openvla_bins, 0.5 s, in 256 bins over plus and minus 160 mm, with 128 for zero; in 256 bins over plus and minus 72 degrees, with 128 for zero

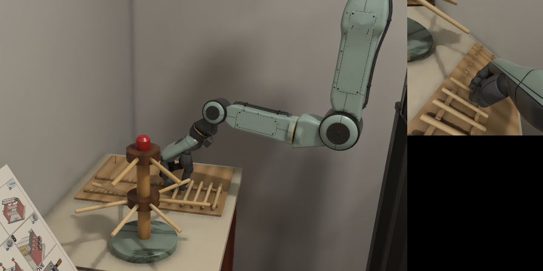R -78 149 1457, 4 94 35, -98 -3 18, 4, tips 20 44 148, 31 67 150, 9 68 150, -13 49 72. Camera 712, 3 -93 -36

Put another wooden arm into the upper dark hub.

129 118 124 128 128 128 0 128 128 128 128 128 128 128 128 128 128 129 125
